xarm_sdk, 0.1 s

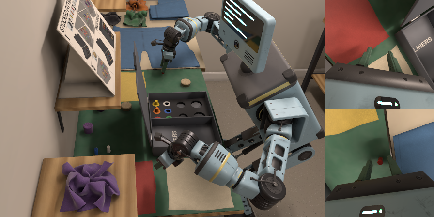R 479 -388 41, 21 0 -98, 0 -100 0, 45. L 561 322 95, 34 -35 -87, -72 -69 0, 45. Base. Camera 678 1140 1126, -10 -73 -67, -99 10 3
right.set_servo_cartesian([478.8, -388.0, 41.0, -179.9, -12.1, -0.2])
right.set_gripper_position(344)
left.set_servo_cartesian([561.1, 322.3, 95.2, 180.0, -29.0, -46.0])
left.set_gripper_position(347)
base.move(0.0, 0.0, 0.0)

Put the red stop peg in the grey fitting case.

right.set_servo_cartesian([478.9, -388.0, 37.3, -179.9, -12.1, -0.3])
left.set_servo_cartesian([590.1, 324.0, 93.7, 180.7, -30.9, -51.0])
base.move(-0.1, 0.0, 0.0)
